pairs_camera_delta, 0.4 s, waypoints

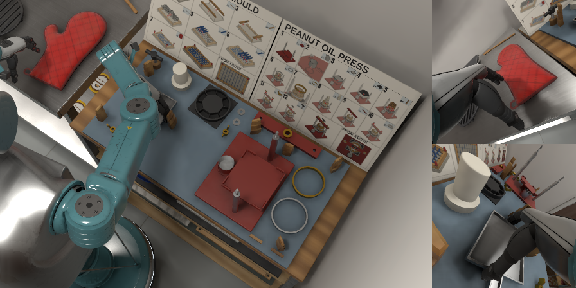R -200 -122 1530, 2 39 92, 77 58 -27, 96, tips 16 -20 118, 21 113 119, 4 115 120. L -577 -242 1473, 1 38 92, -42 84 -35, 96, tips 15 12 123, 21 -106 124, 4 -106 125. Base. Camera 1387, -1 -38 -92

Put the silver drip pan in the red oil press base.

R: position x=+1 y=-18 z=-47 rotation rx=+0.0 ry=+0.1 rz=+0.1 thumb thumb_x=+0 thumb_y=+21 thumb_z=+6 index index_x=-1 index_y=-15 index_z=+5 middle middle_x=+0 middle_y=-10 middle_z=+3 | L: position x=+0 y=+0 z=+0 thumb thumb_x=+0 thumb_y=+0 thumb_z=+0 middle middle_x=+0 middle_y=+0 middle_z=+0 | base forward=+0 left=+0 turn_left=+0.0
